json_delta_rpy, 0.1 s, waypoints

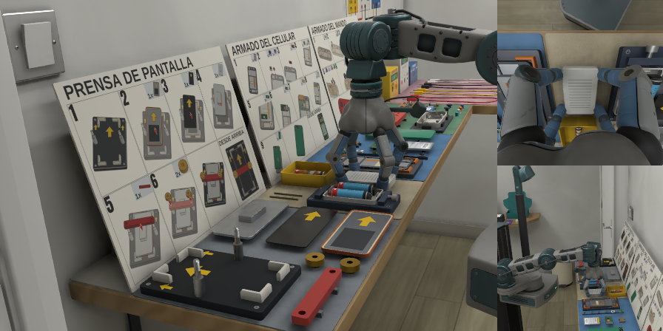R 449 38 23, 0 0 -100, 37 93 0, 84, tips 0 -51 157, 51 0 157, 0 51 157, -52 0 157. Camera -220 836 379, 76 -58 -30, -62 -78 -8

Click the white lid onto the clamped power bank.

{"arm": {"position": {"x": -1.1, "y": 1.7, "z": 20.5}, "grip": 0.43, "thumb": {"thumb_x": 0.0, "thumb_y": 19.3, "thumb_z": -4.4}, "index": {"index_x": -31.6, "index_y": 0.0, "index_z": -8.7}, "middle": {"middle_x": 0.0, "middle_y": -31.6, "middle_z": -8.8}, "ring": {"ring_x": 31.5, "ring_y": 0.0, "ring_z": -8.6}}}
